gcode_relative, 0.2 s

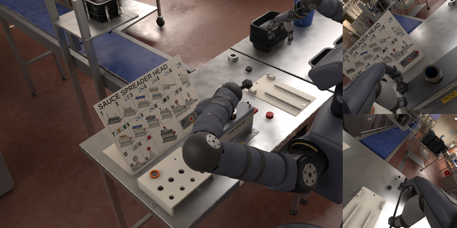R 460 -358 246, 0 1 -100, 100 -8 0, 71, tips 15 4 125, 24 90 125, 6 90 126, -10 40 66, -21 39 60. L 426 148 162, -1 0 -100, -99 13 1, 40, tips 15 -19 124, 24 -74 125, 6 -74 125, -10 -41 66, -21 -39 60. Base. Camera -195 908 1070, 55 -51 -66, -73 -68 -9

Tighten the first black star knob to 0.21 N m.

T1 G91 G1 X0.0 Y0.0 Z0.0 A0.0 B0.0 C0.0 S70.8
T2 G91 G1 X-0.1 Y-0.2 Z0.3 A-0.1 B-0.5 C19.3 S40.1
